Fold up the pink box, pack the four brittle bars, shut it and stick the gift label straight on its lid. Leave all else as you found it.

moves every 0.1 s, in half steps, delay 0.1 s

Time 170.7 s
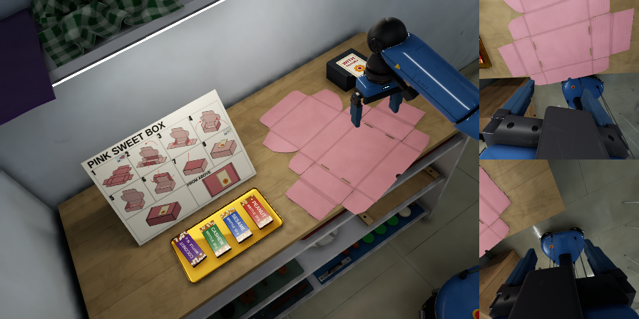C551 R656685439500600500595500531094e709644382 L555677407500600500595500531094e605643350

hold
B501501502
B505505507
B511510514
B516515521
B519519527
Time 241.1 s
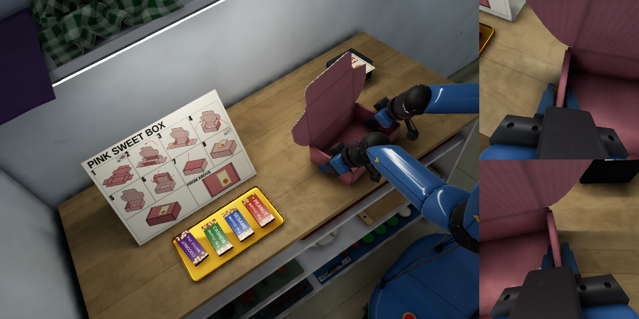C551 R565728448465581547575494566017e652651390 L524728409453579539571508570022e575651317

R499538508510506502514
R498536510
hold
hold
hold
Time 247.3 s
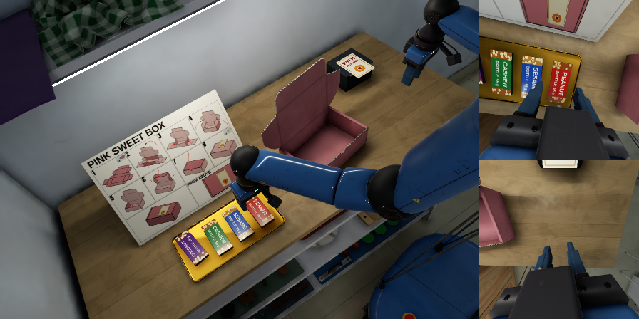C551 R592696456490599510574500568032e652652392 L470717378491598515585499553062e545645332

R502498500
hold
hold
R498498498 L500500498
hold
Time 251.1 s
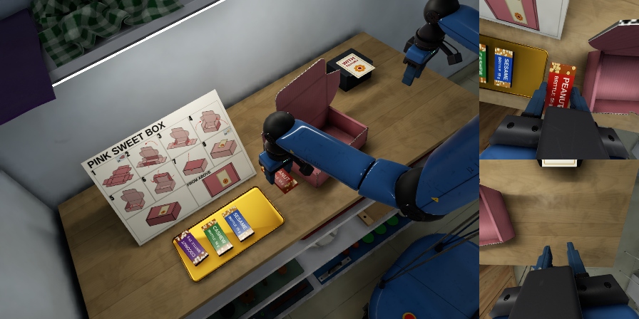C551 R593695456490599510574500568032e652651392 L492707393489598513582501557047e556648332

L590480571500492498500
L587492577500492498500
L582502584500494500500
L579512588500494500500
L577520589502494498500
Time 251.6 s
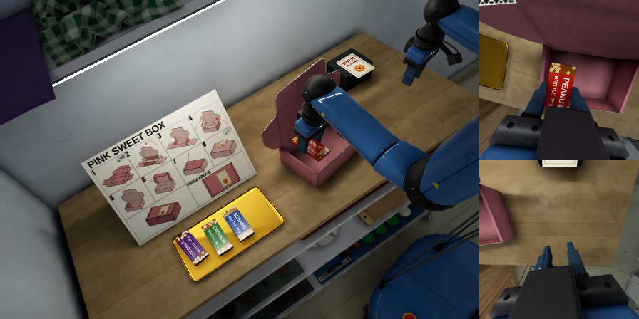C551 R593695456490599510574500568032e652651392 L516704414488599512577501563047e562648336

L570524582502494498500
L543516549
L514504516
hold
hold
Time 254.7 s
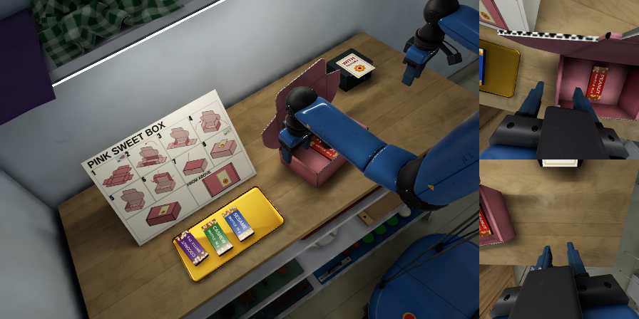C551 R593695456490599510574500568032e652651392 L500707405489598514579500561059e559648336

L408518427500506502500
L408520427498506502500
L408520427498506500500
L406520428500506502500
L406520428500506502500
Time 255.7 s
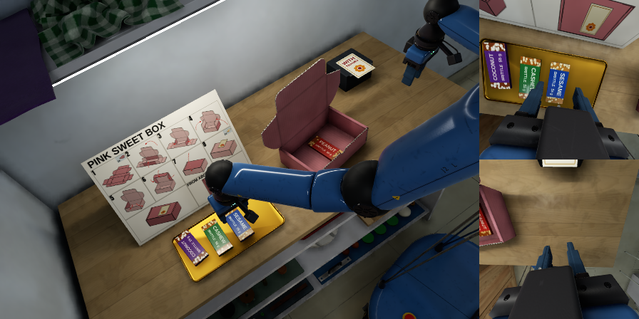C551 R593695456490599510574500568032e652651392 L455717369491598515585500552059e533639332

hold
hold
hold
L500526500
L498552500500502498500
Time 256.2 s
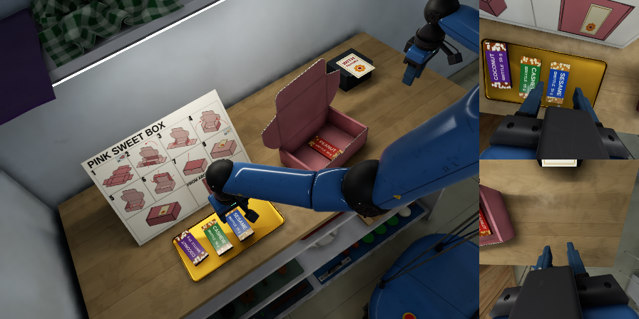C551 R593695456490599510574500568032e652651392 L455717369490598515585501552059e533639332

L498552502
L498540502
L500530500
L500522500
L502512498
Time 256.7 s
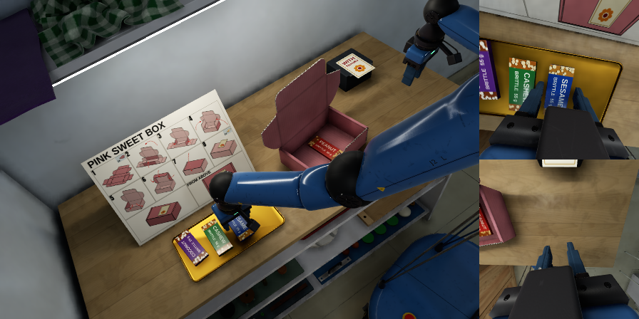C551 R593695456490599510574500568032e652651392 L455730370491599515586500552059e526635335

hold
hold
L500498500498500500494
hold
L500500500500500500500
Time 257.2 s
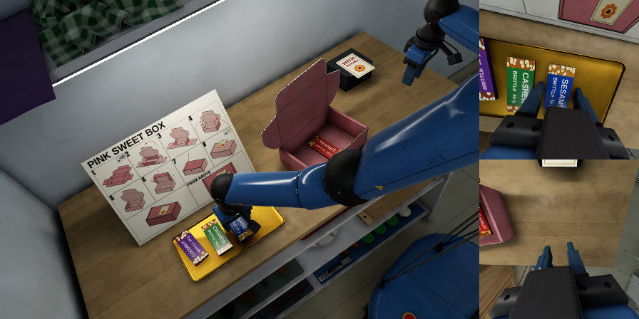C551 R593695456490599510574500568032e652651392 L455730370491599514586500552059e525634335

hold
L500500500500500500494
hold
L500498500500500500494
hold
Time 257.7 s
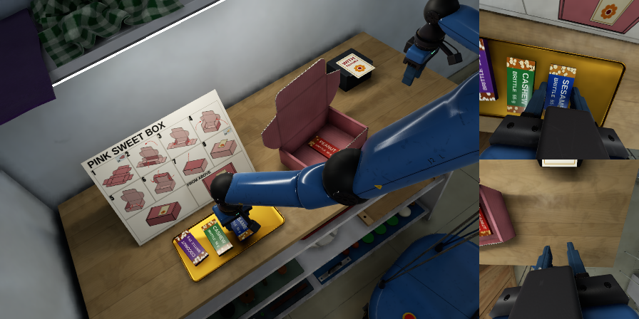C551 R593695456490599510574500568032e652651392 L455730370491599514586500552048e525634335

hold
L502500500
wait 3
L500472500
L500446500
L500438500
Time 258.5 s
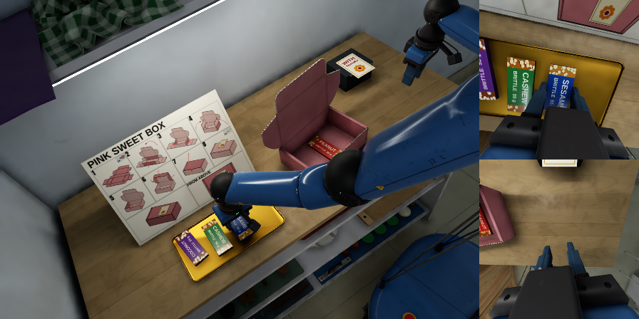C551 R593695456490599510574500568032e652651392 L455728370491599514586500552047e527635335

L508442503
L541452525500498500500
L577464549500494500500
L595468562500492500500
L599470562500492498500
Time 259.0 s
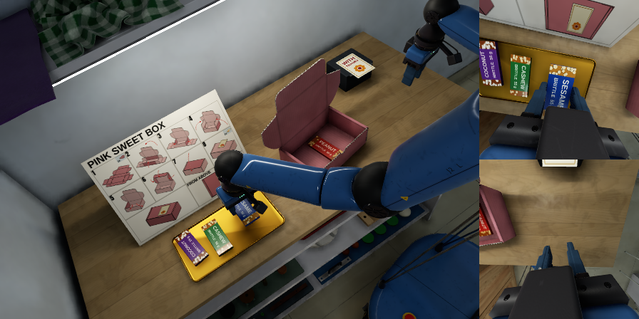C551 R593695456490599510574500568032e652652392 L464714375490599514584500554047e540643332

L599472562500492498500
L597472562502492500500
L595474564502492500500
L593478565500492498500
L590488573500492498500
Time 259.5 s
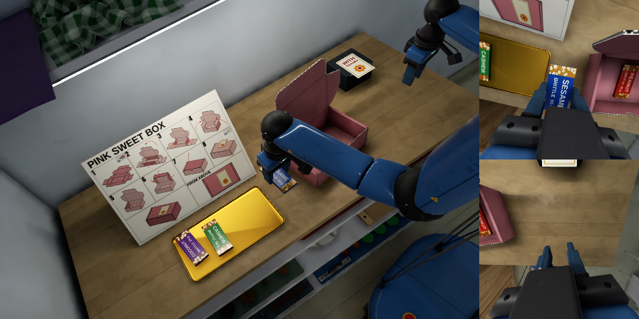C551 R593695456490599510574500568032e652651392 L490706392489598514580501560047e557648332

L585500578500492498500
L577514587500492498500
L565524585502494500500
L538518553
L512506516
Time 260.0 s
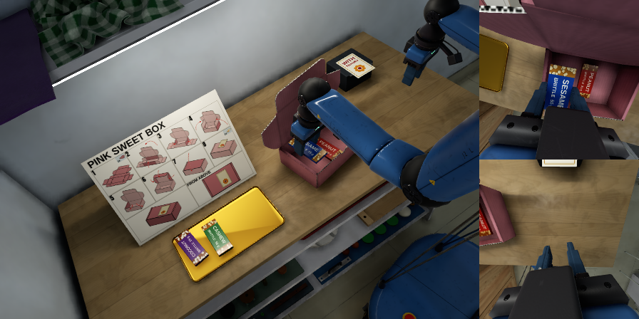C551 R593695456490599510574500568032e652651392 L512707414488599512575501566047e561647339

hold
hold
hold
L502538502500498500500
L502576502
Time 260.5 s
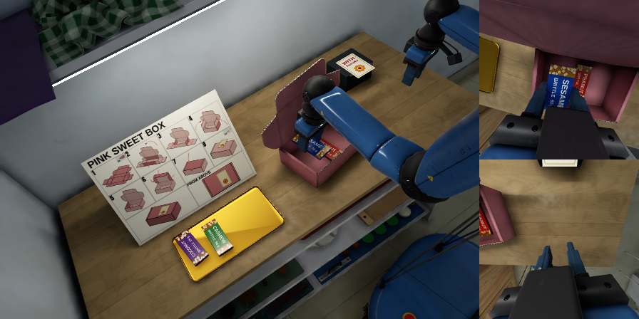C551 R593695456490599510574500568032e652651392 L514708416488598513575500566047e561647340

L500586502
L500578500500500498500
L500558498
L500536498500500500514
L500516500500500502512
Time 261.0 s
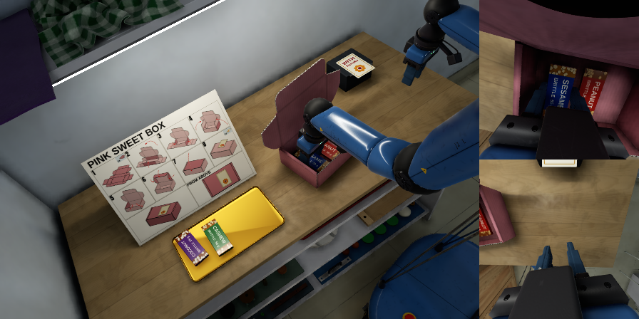C551 R593695456490599510574500568032e652651392 L514728417489599513575500567047e559645344

hold
hold
hold
hold
L500500498
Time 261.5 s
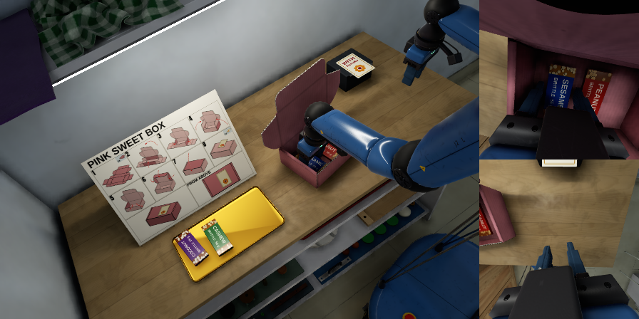C551 R593695456490599510574500568032e652651392 L514730417489599512575500567059e558645345

hold
hold
hold
L500456500
L500414500
L500400500
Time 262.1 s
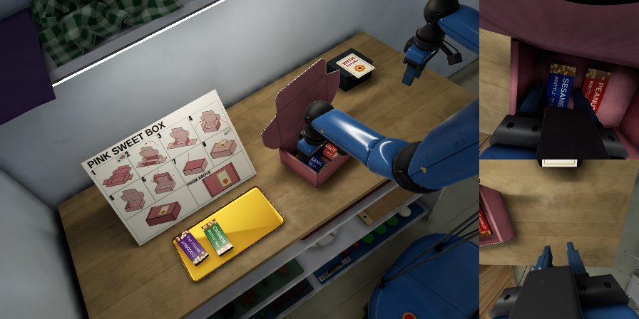C551 R593695456490599510574500568032e652652392 L514727417489599512575500567059e559646343

L493408495
L458438471506502503500
L420470445509506506500
L404490432511506508500
L400496427511506508500
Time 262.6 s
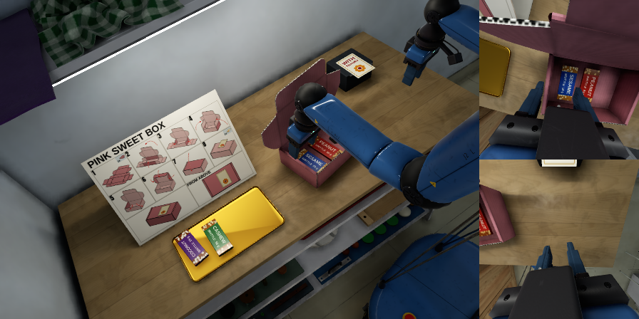C551 R593695456490599510574501568032e652652392 L505707410487598517576499565059e560648336

L402502428511506510500
L404508428511506510503
L408514429511506510500
L408516429511506510500
L406516428511506510500
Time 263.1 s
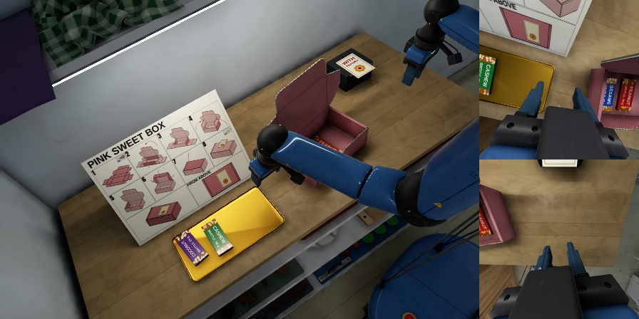C551 R593695456490599510574500568032e652651392 L478708390480594528580499560059e555648329

L404516428511506510500
L406518426511506508500
L406518428511506508500
L406516430511506510500
L413516435511504510500
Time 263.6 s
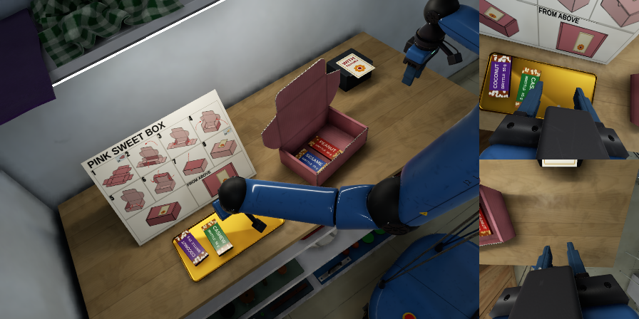C551 R593695456490599510574500568032e652651392 L452714370475588540584499555062e541644325

L448510459
L484502485
hold
hold
hold
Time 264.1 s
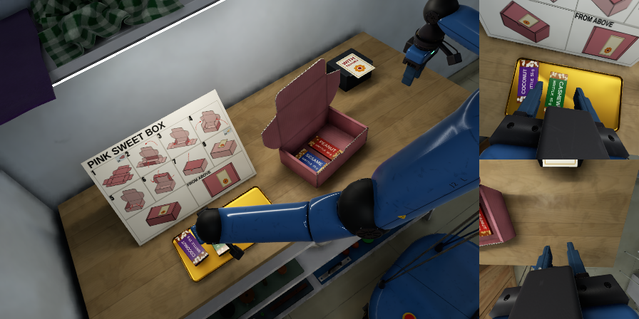C551 R593695456490599510574500568032e652651392 L439716361473585545585499553062e530639323

hold
L498526502504502503500
L495550503505502505500
L497548504506500503500
L498536502
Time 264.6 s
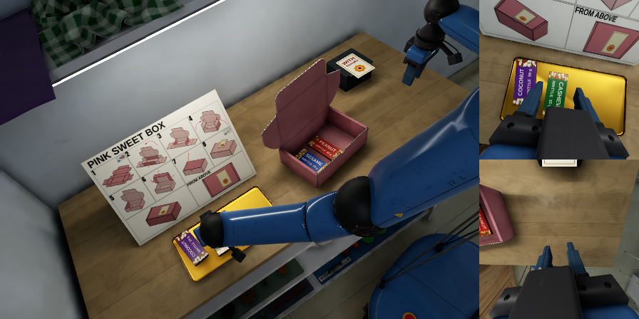C551 R593695456490599510574500568032e652652392 L439722361471584547585500552062e527637323

L500530500
L500522500
L500512498
L500502498
hold
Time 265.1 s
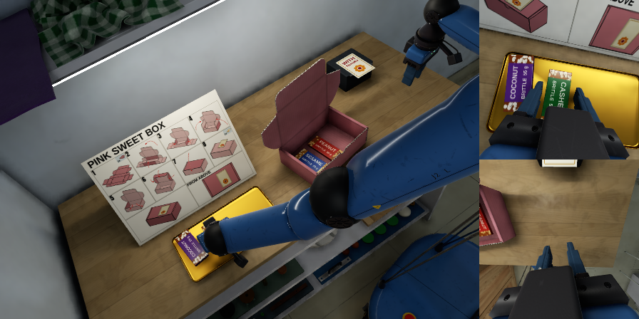C551 R593695456490599510574500568032e652651392 L439729362471583548585500552062e518631324

L502500500500500500494
hold
hold
L500498500500500500494
hold
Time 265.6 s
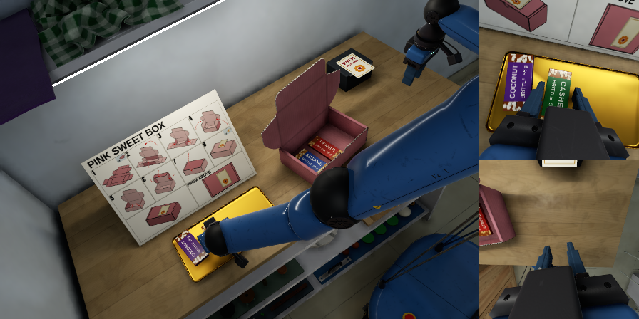C551 R593695456490599510574500568032e652651392 L439729362471583548585500552056e518631324

L500500500500500500494
hold
L500500500500500500494
hold
hold
L500478500
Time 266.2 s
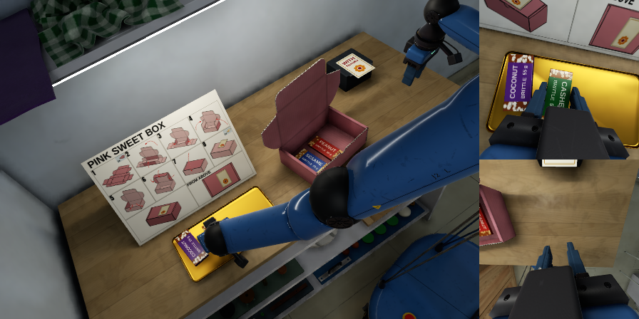C551 R593695456490599510574500568032e652651392 L439729362471583548585500552047e518631324

L500456500
L502446500
L502440500
L526448514
L562464540500498500500
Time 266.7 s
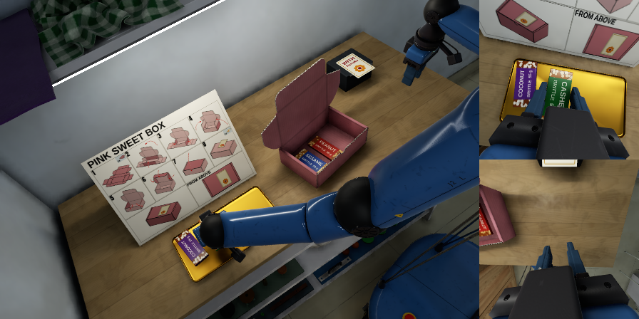C551 R593695456490599510574500568032e652651392 L439718362471583548585500553047e529639323

L588476557500496500500
L596476560502496500500
L596476560502496500500
L594478560502496500500
L594480560500496500500
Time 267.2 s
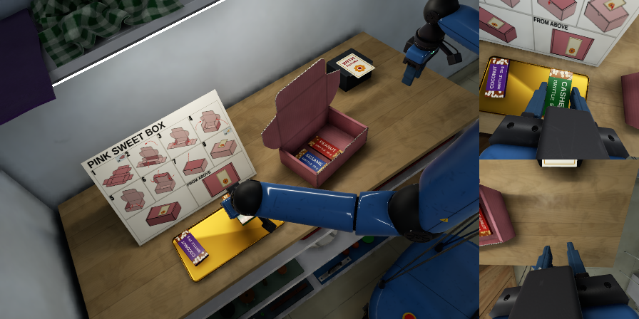C551 R593695456490599510574500568032e652651392 L461709375469583546583500556047e554649323

L592482559500496500500
L592482559502496500500
L591482561502496500500
L591484563500496498500
L591486565500496498500
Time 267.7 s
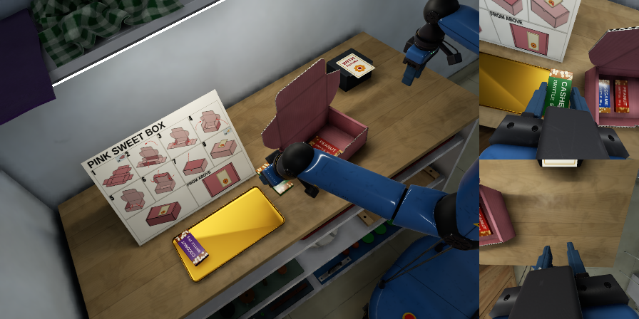C551 R593695456490599510574500568032e652651392 L487704392466583545580501560047e571651319

L589492567502496500500
L586498570502496500500
L581504576500496498500
L576510579500496498500
L574516583500496498500
